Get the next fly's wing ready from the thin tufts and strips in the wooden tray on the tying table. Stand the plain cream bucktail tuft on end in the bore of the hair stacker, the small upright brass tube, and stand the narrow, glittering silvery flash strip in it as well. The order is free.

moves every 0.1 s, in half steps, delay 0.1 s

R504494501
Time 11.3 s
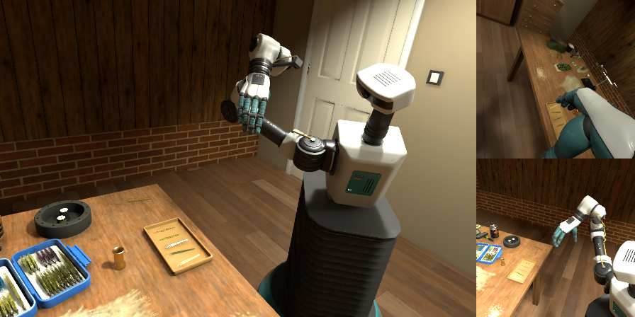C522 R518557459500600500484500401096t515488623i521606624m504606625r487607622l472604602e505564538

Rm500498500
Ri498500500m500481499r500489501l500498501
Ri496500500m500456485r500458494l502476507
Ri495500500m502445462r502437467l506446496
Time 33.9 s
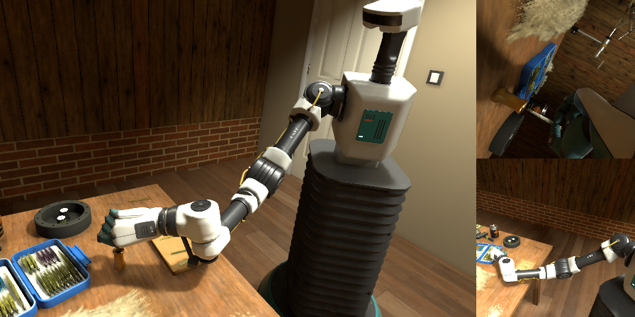C522 R436606396425523562436500423000t518538606i519555607m506545563r490543556l478542551e528595453

R502506502
R502506502
R505504503
R505506503
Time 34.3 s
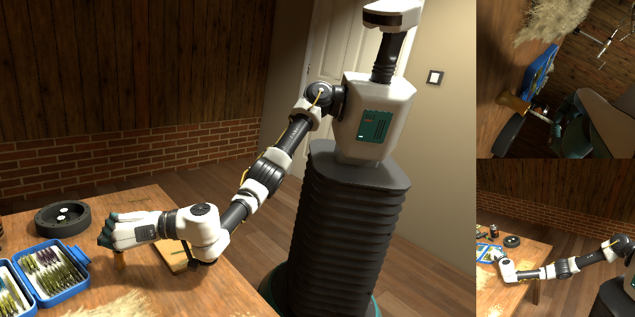C522 R436608396425523562436500423000t518538606i519555607m506545563r490543556l478542551e528595453

R505508503
R502508502
R502508502
R504506501
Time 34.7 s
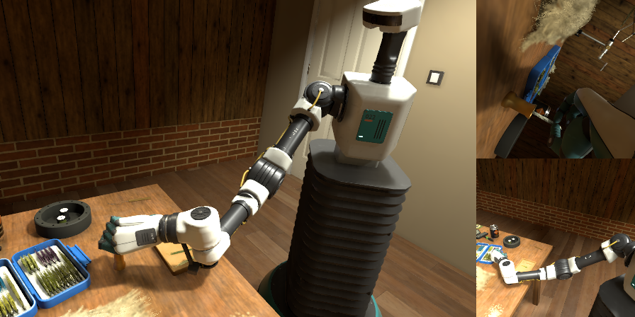C522 R436610396425523562436500423000t518538606i519555607m506545563r490543556l478542551e528596453

R504506501
R505508503
R505508503
R504508501
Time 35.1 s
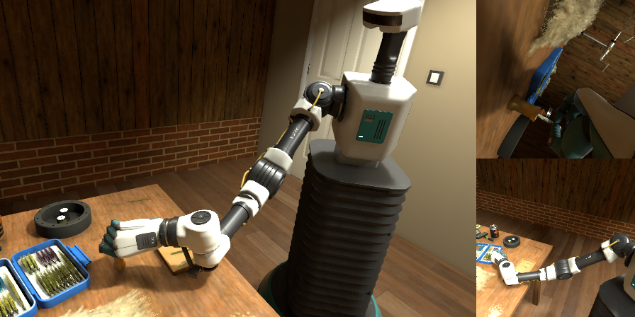C522 R436613396425523562436500423000t518538606i519555607m506545563r490543556l478542551e529596452

R502508502
R502506502
R505508503
R504506501
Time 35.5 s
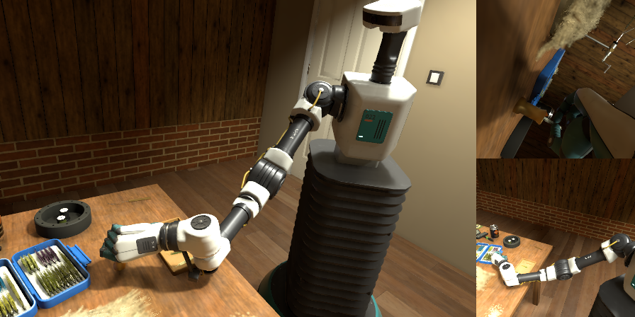C522 R436615396425523562436500423000t518538606i519555607m506545563r490543556l478542551e529596452

R503508503
R503504503
hold
hold
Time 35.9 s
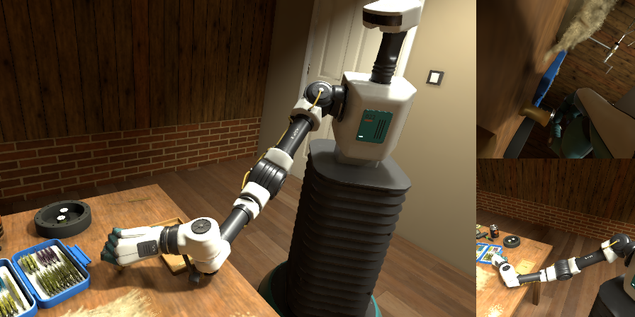C522 R437618396425523562436500423000t518538606i519555607m506545563r490543556l478542551e529596452

R502496502
hold
hold
Rt503514491i503486490
R504494501t501506497i501494497
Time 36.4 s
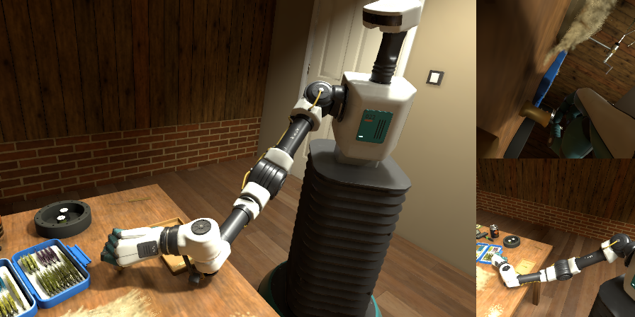C522 R437618396425523562436500423000t518538606i519555607m506545563r490543556l478542551e529596452

Rt500499500i500501500
R506492501t500497500i500503500
R508484498t500494501i500505500
R511474495t499486500i498514500m500499504r500498503l501498502
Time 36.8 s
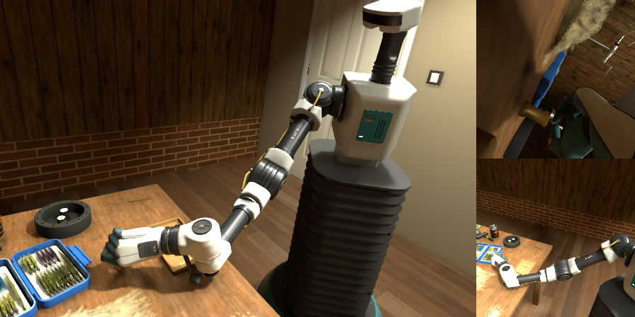C522 R437617396425523562436500423000t518536606i519557607m506545563r490543556l478542551e530596452

R517460492499498496500t497478505i496524505m500498507r500499503l501498503
R519454492500494492500t498481512i497529517m500499508r500498506l501498506
R518454496502488481500t498477517i498521517m500500506r500499504
R515462503502482473500t500483513i500510510m500500505l500499503
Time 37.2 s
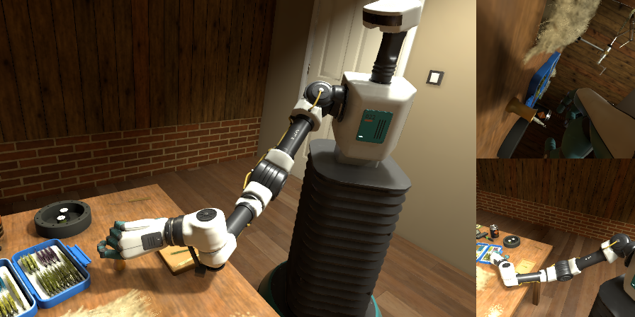C522 R440610394424526560439503421035t516514615i515586620m506543570r490541561l479539556e530597452

R516468509502478471500t501490505i500505502r500500502l500500502
R520474514501478469500t500497500r500500502l500500502
R524478515501480469500t500498500r500500502
R525480519501480469500r500500502
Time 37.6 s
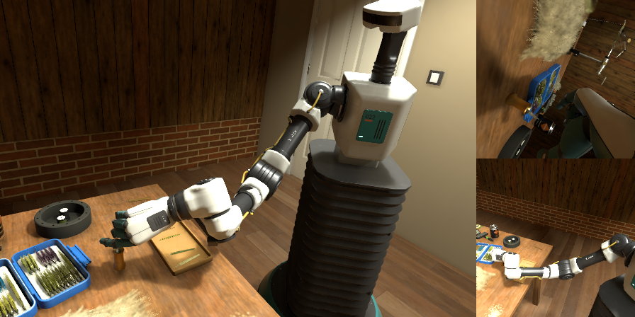C522 R443606395423541549453515413053t516501624i515594625m506543574r490541564l479539559e528600458

R527484520503478469500
R528486524503478469500t499500500
R529490526501478467500r500499501
R531494528501480467500
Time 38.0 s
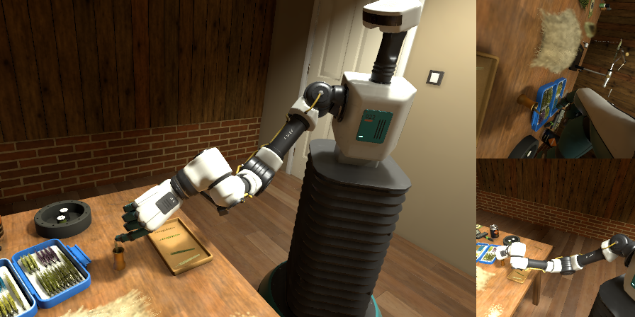C522 R449604398427557538472525407055t515499624i515594625m506543574r490541565l479539559e522601465

R531498530501480467500
R531500530501478469500
R529502530501478469500
R529504530503480467500
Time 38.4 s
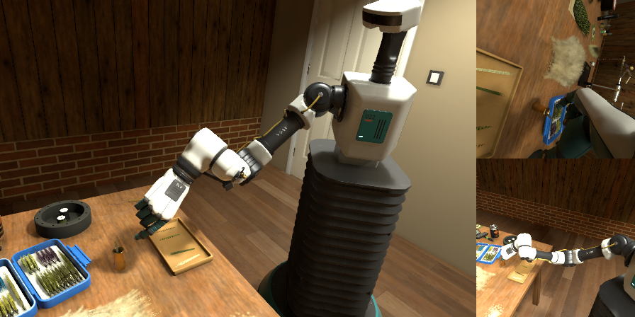C522 R455605403435571527493530405055t515499624i515594625m506543574r490540566l479539559e513598476

R528508531503480467500
R528510531503480467500
R527512529501480467500
R525512527501480467500
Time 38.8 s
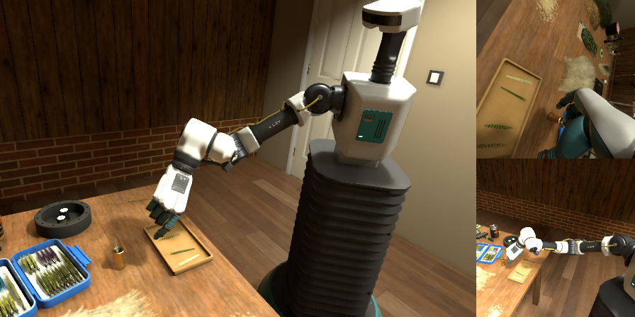C522 R461608409449584520515532406055t515499624i515594625m506543574r490540566l479539559e502590490

R522514526501480467500
R519516522501480467500
R515518519501480467500
R512518518501480467500
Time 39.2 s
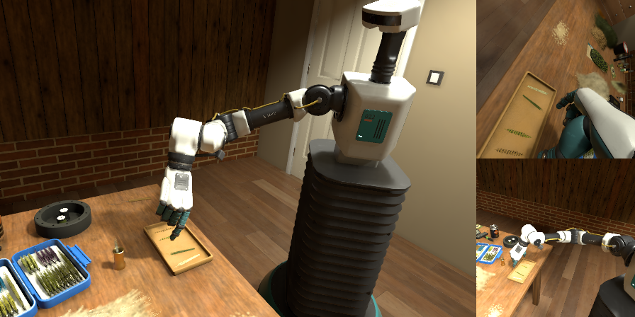C522 R467612414466593515536528411055t515499624i515594625m506543574r490540566l479539559e493576502

R509520514501480467500
R507518511501480469500
R505514505500484475500
R505510503500490482500
